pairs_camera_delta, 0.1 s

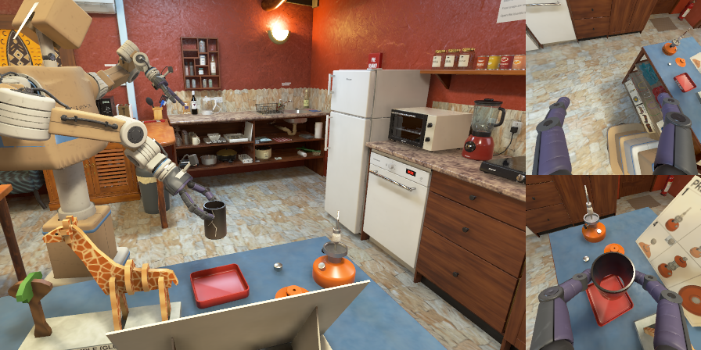R -133 94 845, 75 65 11, -14 31 -94, 52, tips 0 -35 146, 0 33 146. L -385 -332 1444, 67 74 10, -1 14 -99, 126, tips 0 75 146, 0 -74 147. Base. Camera 614, 0 -95 -32

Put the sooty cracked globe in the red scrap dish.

R: position x=-1 y=+52 z=+22 rotation rx=+0.5 ry=-0.9 rz=-0.3 grip=-15 thumb thumb_x=+0 thumb_y=+15 thumb_z=-3 index index_x=+0 index_y=-20 index_z=-5 | L: position x=+0 y=+0 z=+0 | base forward=+0 left=+0 turn_left=+0.0
